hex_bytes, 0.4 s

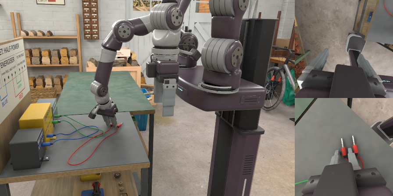R -172 498 1109, 17 91 37, 91 -1 -41, 28. L 47 215 607, 0 100 0, -17 0 99, 94. Base. Camera 517, 1 31 95, 100 -2 0

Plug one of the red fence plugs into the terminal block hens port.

7EB80181E800800800FFF800800800800800800000800800800
